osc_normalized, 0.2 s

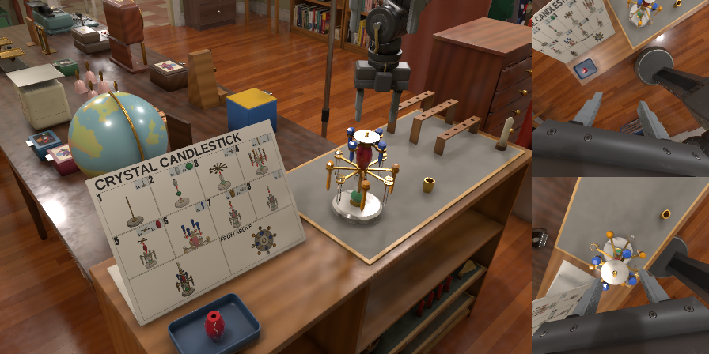R 538 -2 275, 1 0 -100, -82 -58 0, 64. L 399 304 569, 0 0 -100, -82 -58 0, 62. Camera 132 850 728, 54 -63 -56, -76 -65 -1

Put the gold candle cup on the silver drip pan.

[-0.134, -0.249, 0.003, -0.003, -0.004, -0.028, 0.13, 0.000, 0.000, 0.000, 0.000, 0.000, 0.000, -0.13]
